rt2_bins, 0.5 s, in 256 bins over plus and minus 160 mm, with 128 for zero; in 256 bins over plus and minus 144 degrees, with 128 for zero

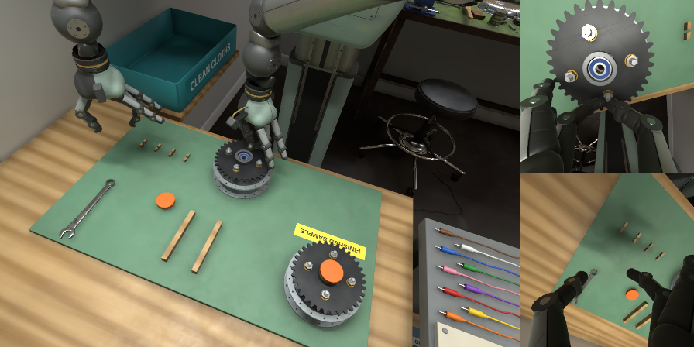R 465 -390 145, 0 0 -100, -64 77 0, 58, tips 0 -39 145, 23 103 129, 0 37 146, -23 101 131. L 338 -88 100, -1 1 -100, -38 -93 0, 0, tips 0 7 141, 23 -81 144, 0 -8 144, -23 -86 142. Base. Camera 870 65 626, -64 -15 -76, -34 94 10

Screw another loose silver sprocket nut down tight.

0 128 128 128 128 128 128 137 128 128 128 128 128 128 128 128 128 128 128 128 129 128 132 128 128 128 232 128 133 128 128 126 127 128 122 128 128 127 128 128 128 128
